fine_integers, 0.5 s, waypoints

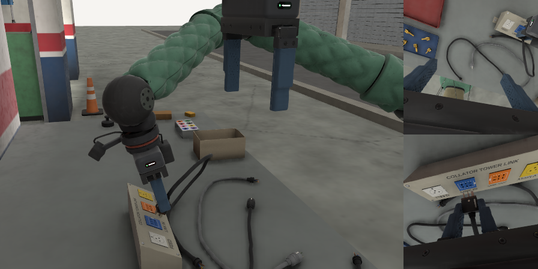R 815 -232 98, -25 3 -97, -13 -99 0, 25. L 742 -39 346, 0 0 -100, 0 -100 0, 110. Camera 994 369 445, -38 -87 -32, -92 40 1
81525,-23154,9796,-30923,1973,3984,2496,74226,-3947,34558,-31395,-11,-9,11000

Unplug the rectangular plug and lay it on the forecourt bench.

81498,-23087,10022,-30923,1958,4085,0,74571,-3916,34292,-31391,-21,37,11000
